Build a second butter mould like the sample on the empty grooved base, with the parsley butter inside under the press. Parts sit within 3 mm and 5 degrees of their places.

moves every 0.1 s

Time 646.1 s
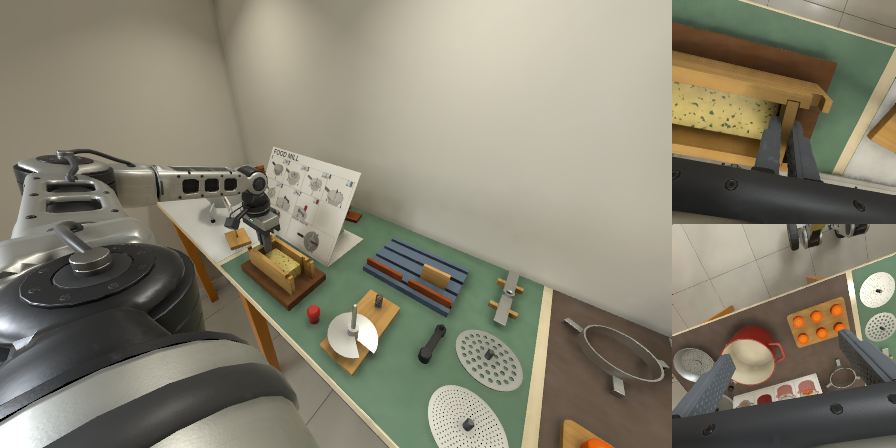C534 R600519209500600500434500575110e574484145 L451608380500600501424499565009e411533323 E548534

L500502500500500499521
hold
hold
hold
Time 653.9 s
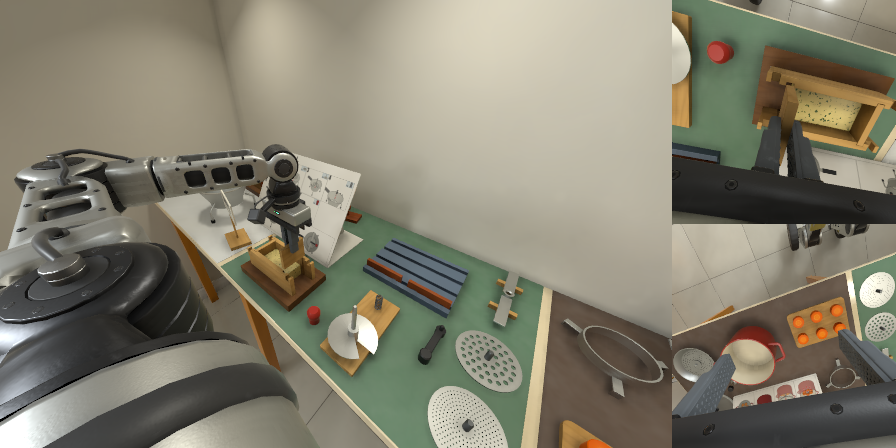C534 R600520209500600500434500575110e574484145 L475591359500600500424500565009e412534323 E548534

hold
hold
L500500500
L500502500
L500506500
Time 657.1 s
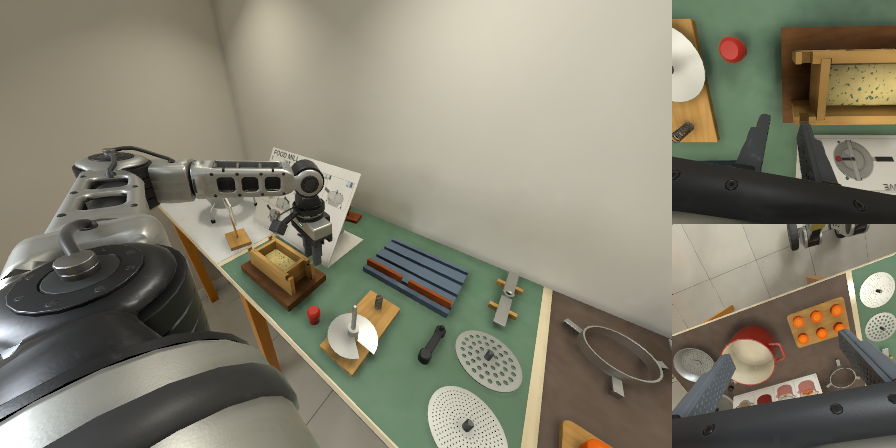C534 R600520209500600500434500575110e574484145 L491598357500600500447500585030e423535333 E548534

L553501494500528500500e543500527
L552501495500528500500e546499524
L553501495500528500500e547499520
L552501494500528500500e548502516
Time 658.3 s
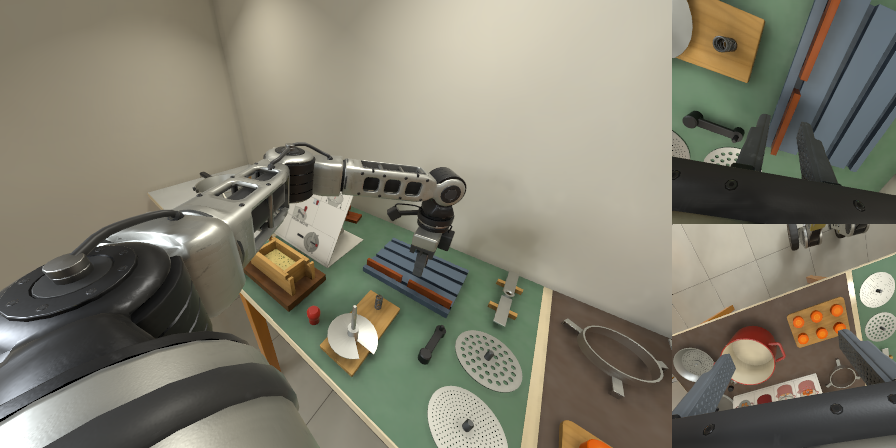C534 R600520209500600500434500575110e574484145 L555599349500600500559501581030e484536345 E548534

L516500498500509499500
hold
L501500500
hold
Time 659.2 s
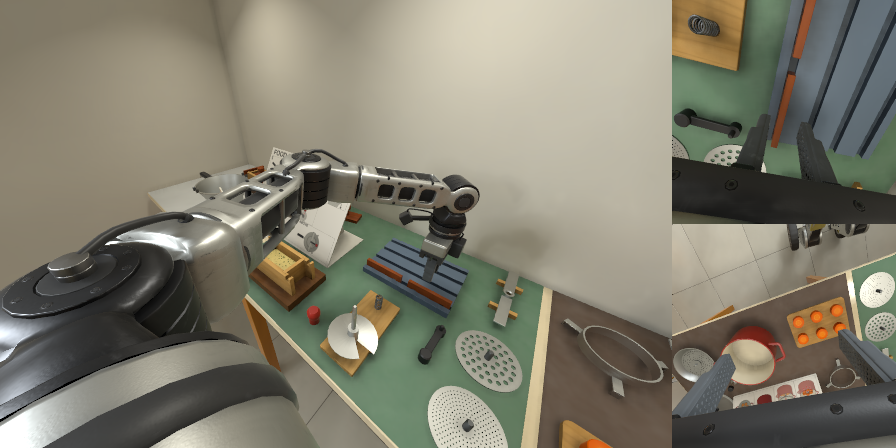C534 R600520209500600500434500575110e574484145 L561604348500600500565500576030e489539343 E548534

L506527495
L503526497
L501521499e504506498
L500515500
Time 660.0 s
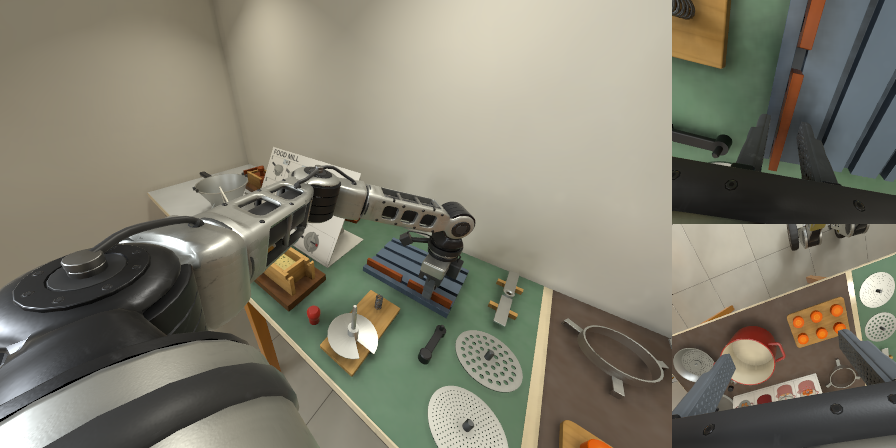C534 R600520209500600500434500575110e574484145 L562616346500600500565500576030e492544342 E548534

hold
hold
hold
L500499500
L500493500
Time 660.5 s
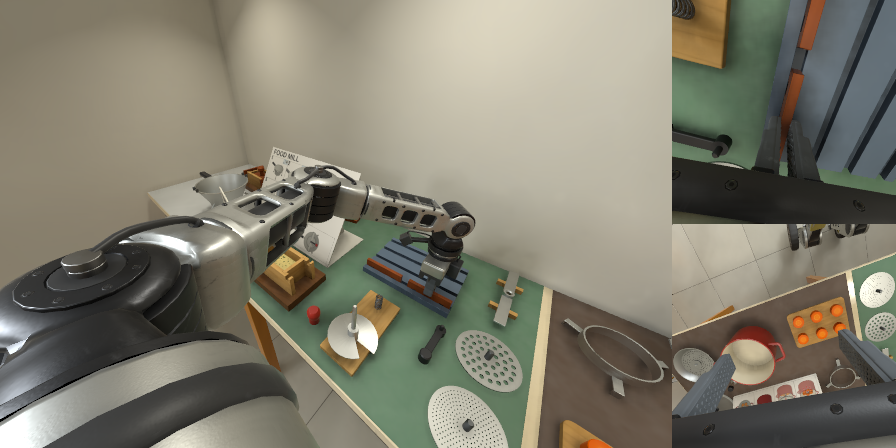C534 R600520209500600500434500575110e574484145 L562616346500600500565500576009e492544342 E548534

L500485500
L498473500500499500500
L494464501500497500500
L485460502500492501500
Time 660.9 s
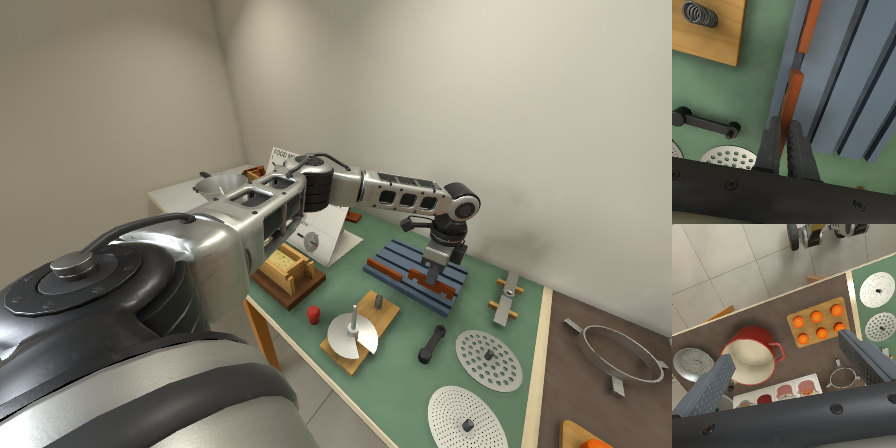C534 R600520209500600500434500575110e574484145 L561604347501600500562500578009e490540343 E548534

L475461503500487501500
L464470503500481500500
L455481504500476500500e455489508
L450491505499473500500e451492503
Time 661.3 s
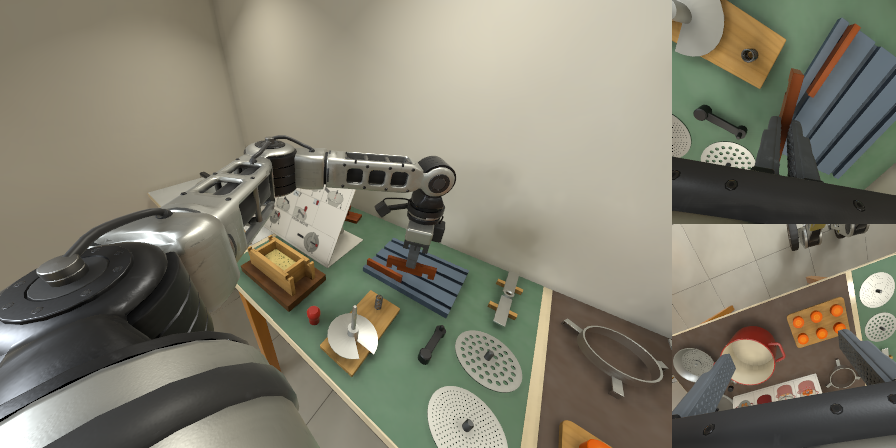C534 R600520209500600500433500575110e574485145 L544593348501600501536499593009e475534346 E548534

L450497505499473500500
L449501505499473501500
L449500506500472501500
L449500505500472500500
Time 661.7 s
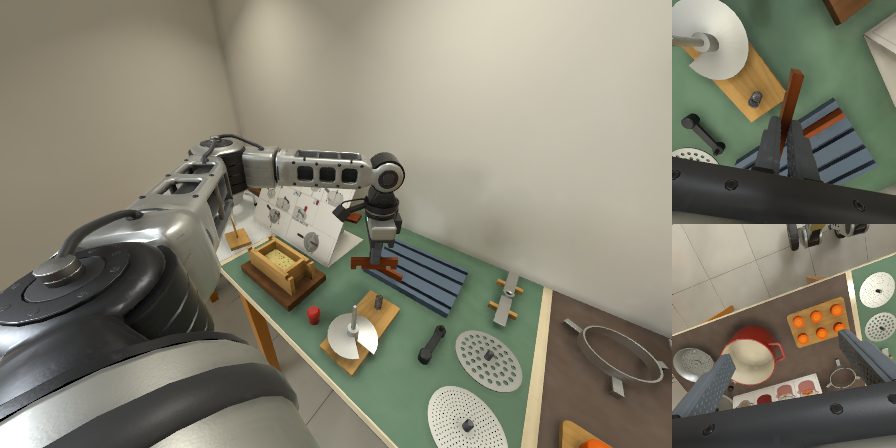C534 R600520209500600500434500575110e574485145 L523592351501600500496500600009e453533346 E548534

L449500505500473500500
L449501505500473500500
L449501506499473501500
L449501505499473501500
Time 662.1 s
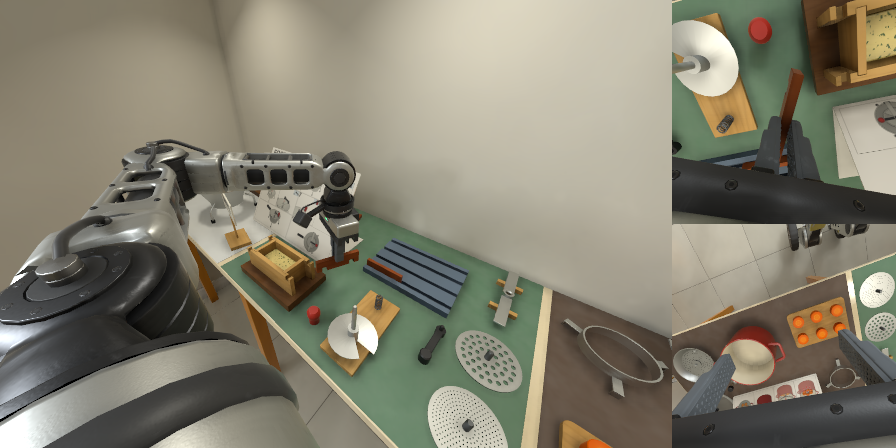C534 R600520209500600500434500575110e574485145 L501593353501600500457500590009e432534339 E548534

L450502505500473500500
L454502505500475500500
L460502504500478500500
L471504503500484501500
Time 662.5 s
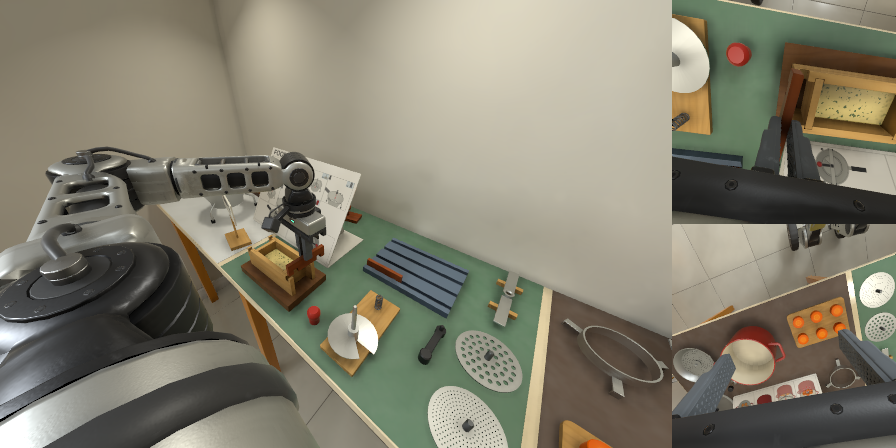C534 R600520209500600500434500575110e574484145 L482594355501600501428500570009e417534328 E548534

L481505502500490501500
L491503501
L497501500500499500500
L500500500
hold
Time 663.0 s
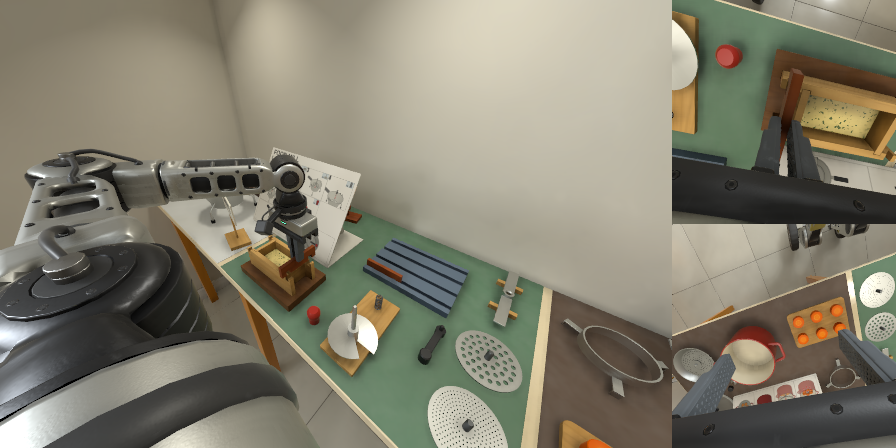C534 R600520209500600500434500575110e574484145 L479595355500600500424500565009e413534325 E548534

L500501500
L500504500
L500507500501500501500
L500509501
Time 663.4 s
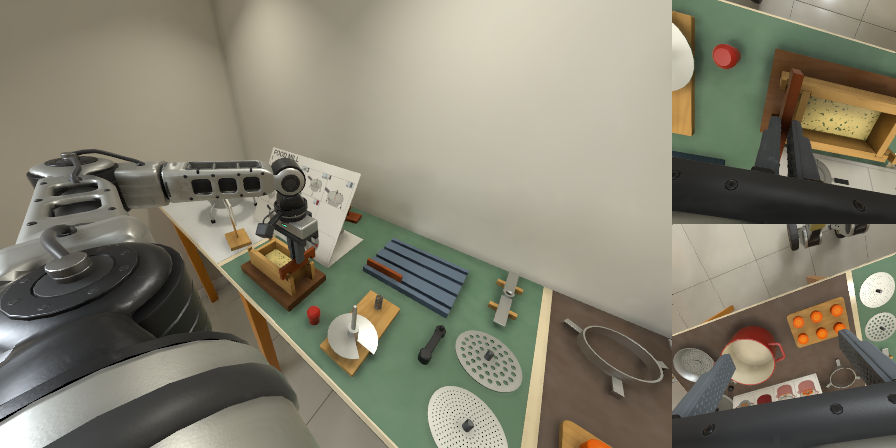C534 R600520209500600500434500575110e574484145 L479597355499600501424499565009e414534325 E548534

L500509500
L500509500
L500508500
L500508500
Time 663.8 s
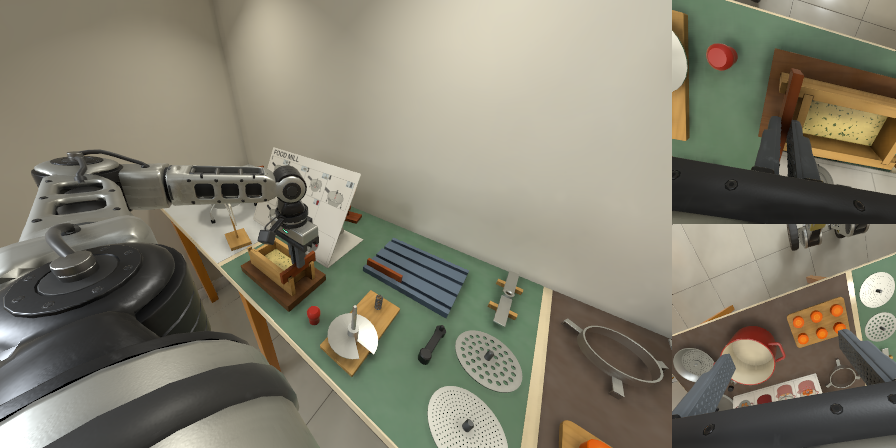C534 R600520209500600500434500575110e574484145 L478600356499600501424499565009e414534325 E548534

L500508500
L500508500
L500507500
L500504500
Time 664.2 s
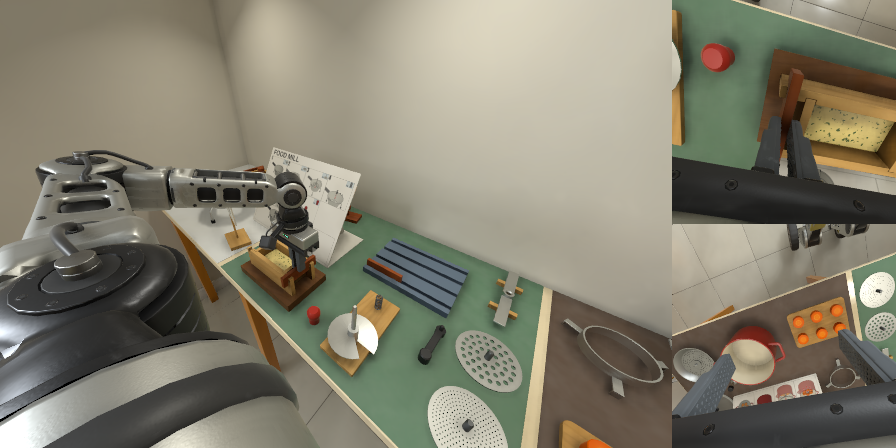C534 R600520209500600500434500575110e574484145 L479604355499600501424499565009e415534326 E548534

hold
hold
L500501500500501500521
hold
L500501500500500500500
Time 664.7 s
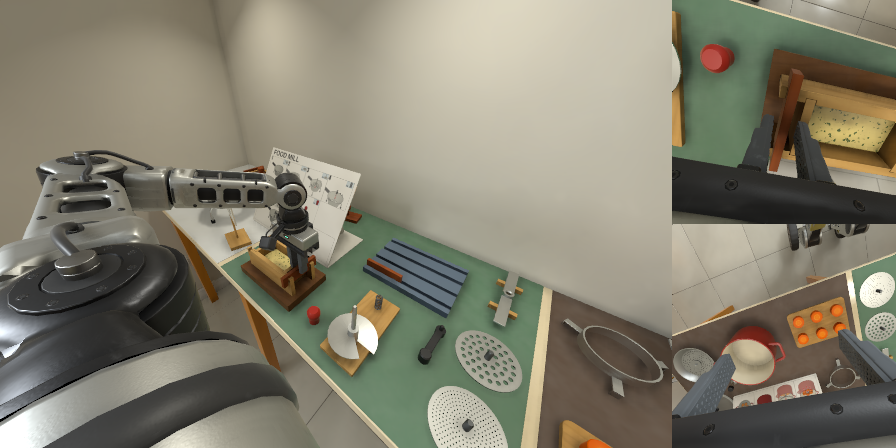C534 R600520209500600500434500575110e574484145 L479604355499600501425499566030e415534326 E548534

hold
L500495500
L501488500500501500500
L508485502500507500500
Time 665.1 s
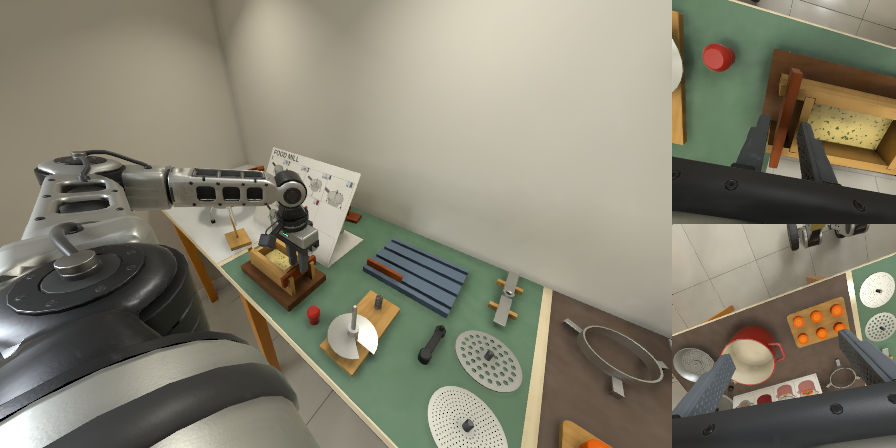C534 R600520209500600500434500575110e574484145 L479602356499600501425499566030e414534326 E548534

L519486505500515500500
L529490508499523500500
L535496510499527500500
L537499510500529500500
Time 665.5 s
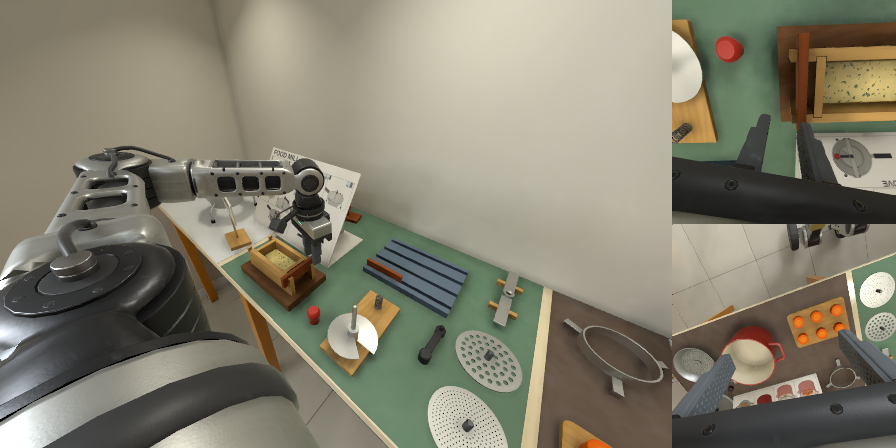C534 R600520209500600500434500575110e574484145 L490597359500600501448499585030e423535333 E548534

L537500510500530500500e532499522
L537500510500530500500e533498520
L538500510500530500500e534498518
L538501510500530500500e535499515
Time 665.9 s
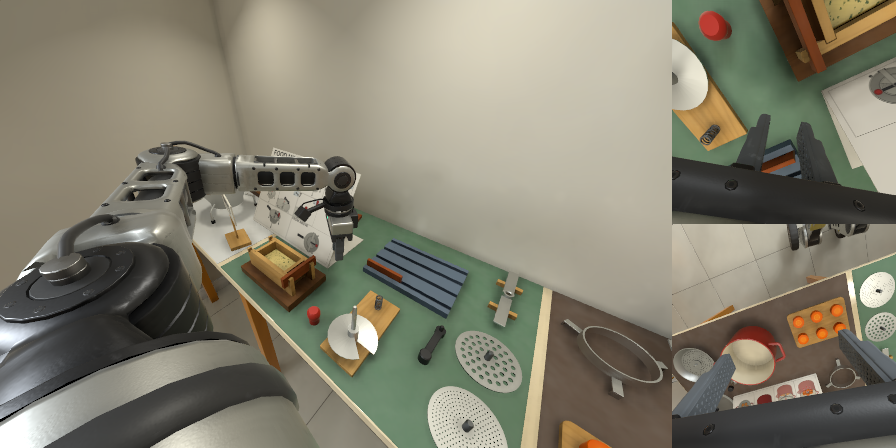C534 R600520209500600500434500575110e574485145 L506598363500600500490500599030e437534341 E548534

L538500511500530499500
L537501510500531500500
L537501510500531500500
L536501510500529500500
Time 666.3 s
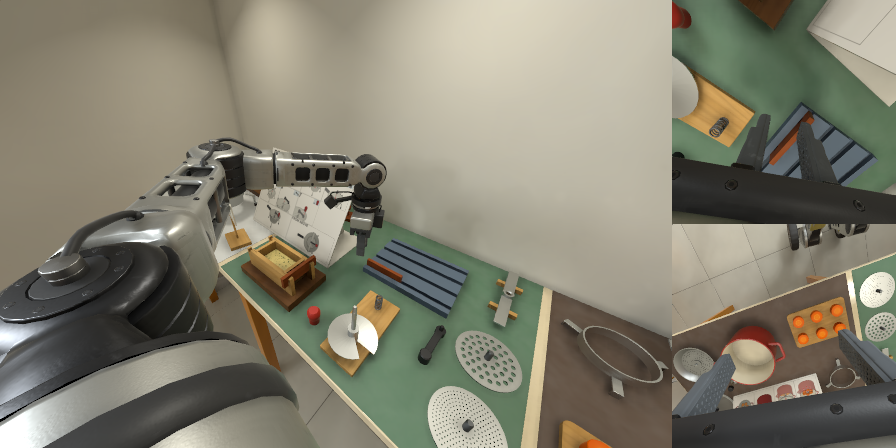C534 R600520209500600500434500575110e574485145 L522598367500600500535501594030e454535346 E548534

L533501509501526499500
L526503507501522499500
L518504505500515500500
L511503503500509500500
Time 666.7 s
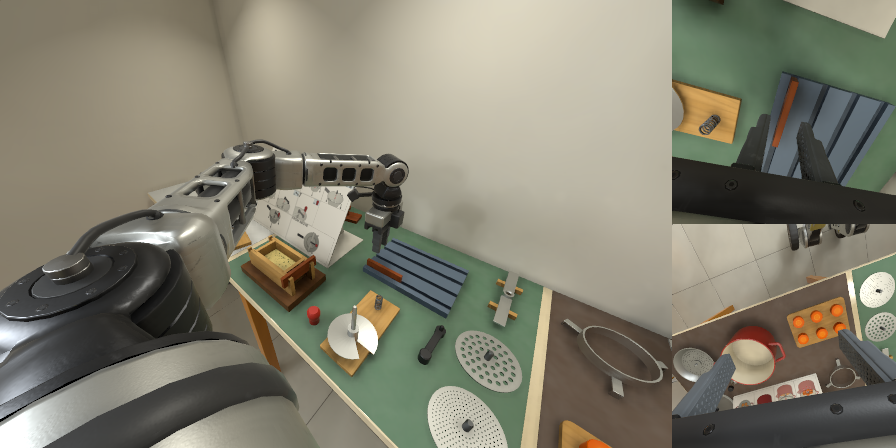C534 R600520209500600500434500575110e574485145 L533599370500600500563500578030e466536347 E548534

hold
hold
hold
L501506499
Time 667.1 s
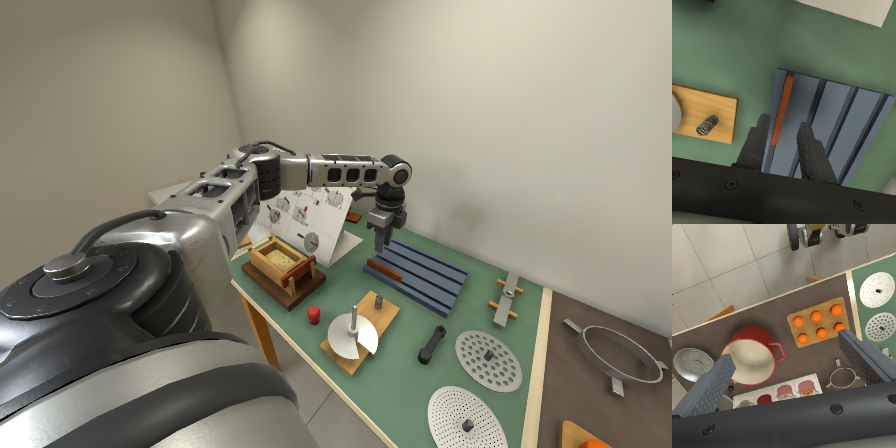C534 R600520209500600500434500575110e574485145 L535599370500600500565500576030e467536347 E548534

L503512497
L506520495e507503500
L507526495e507506499
L505527496
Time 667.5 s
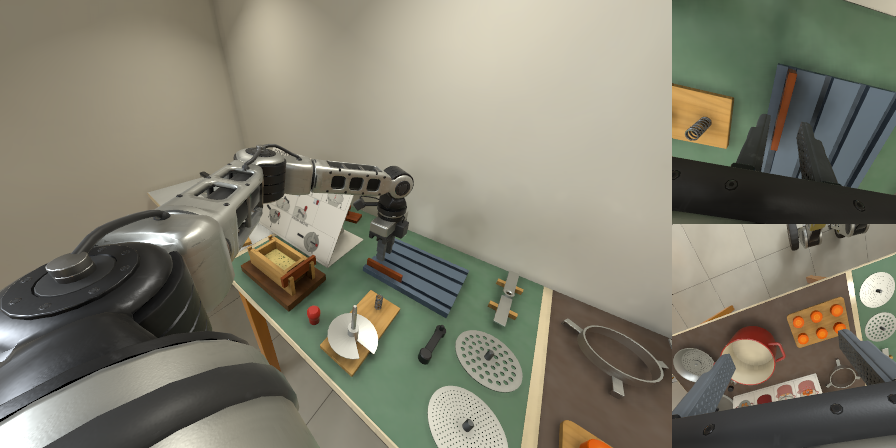C534 R600520209500600500434500575110e574484145 L537607369500600500565500576030e469538347 E548534

L503526497
L501521499
L500515499
L500508500
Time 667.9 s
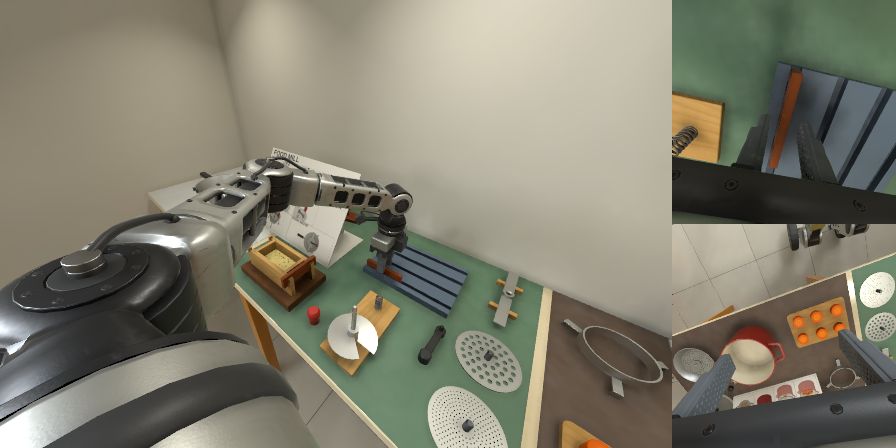C534 R600520209500600500434500575110e574485145 L537616368500600500565500576030e471542346 E548534

L500503500
hold
hold
L500500500500500500470
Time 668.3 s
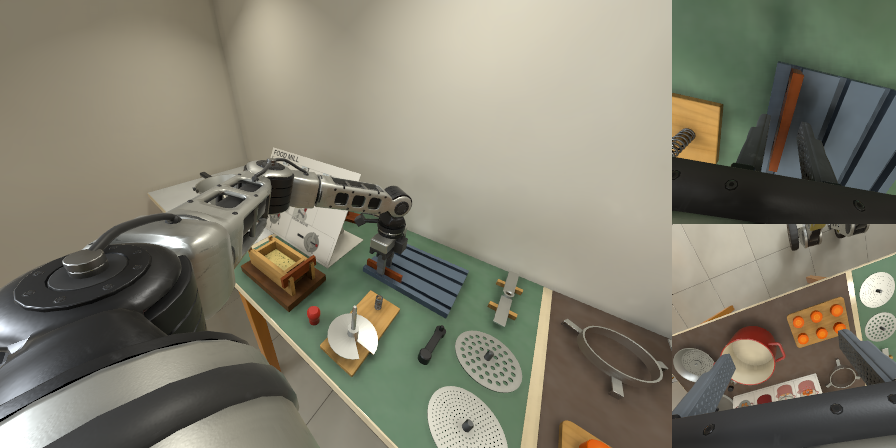C534 R600520209500600500434500575110e574485145 L537617368500600500565500576030e471543346 E548534

hold
hold
hold
L500496500
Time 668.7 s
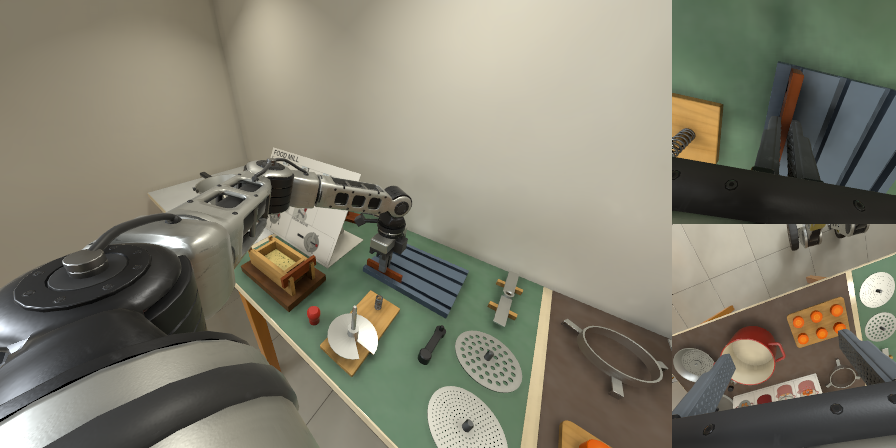C534 R600520209500600500434500575110e574485145 L537617368500600500565500576009e471543346 E548534

L500488500
L498476500
L496465500500498500500
L488459502500494500500
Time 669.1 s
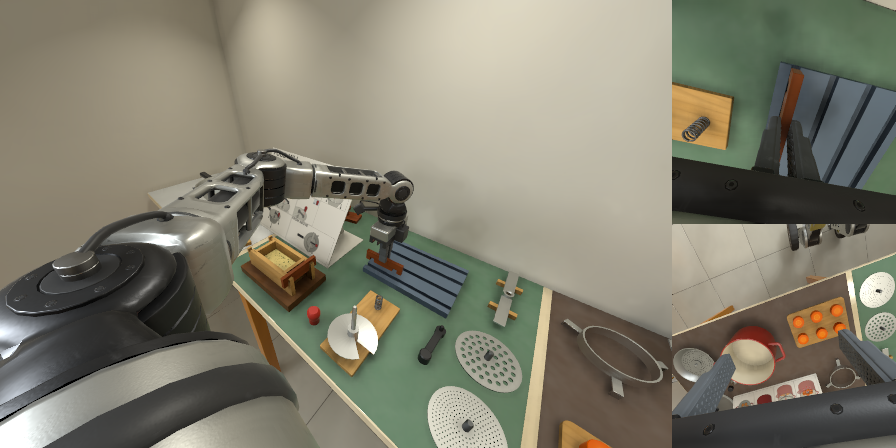C534 R600520209500600500434500575110e574485145 L536605368500600500563500577009e469539347 E548534

L476458504500488500500e475482501
L463466506500482500500e465485499
L454479507499477500500e459491494
L449490508499475500500
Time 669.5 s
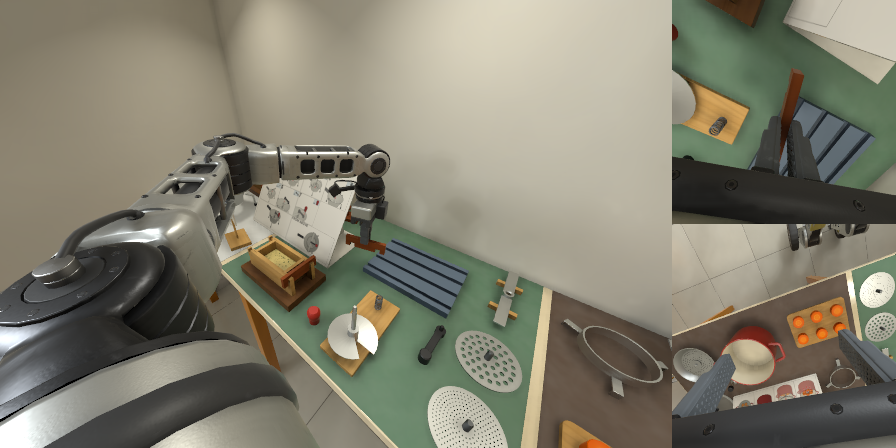C534 R600520209500600500434500575110e574484145 L520593371501600500539500592009e454533346 E548534

L447496508499474501500
L447499508500473501500
L447501508500473500500
L446501509500473500500
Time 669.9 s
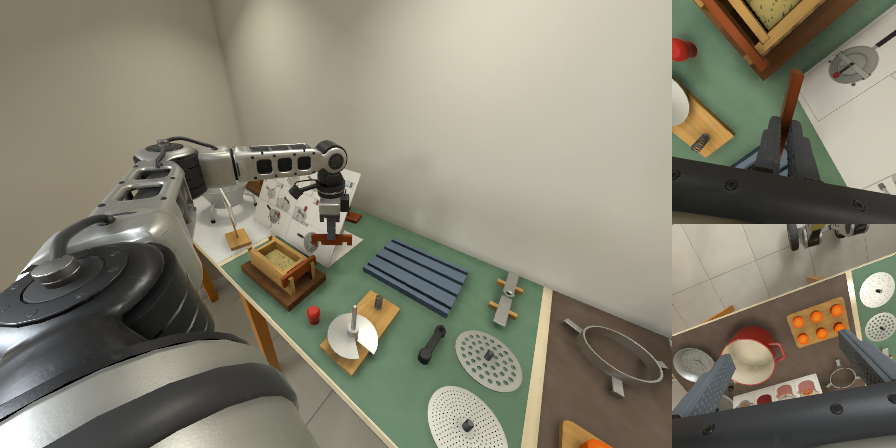C534 R600520209500600500434500575110e574484145 L497592374501600500500500600009e436534340 E548534

L446500509500473500500
L447500508500474500500
L447500508500474500500
L447501508500473501500
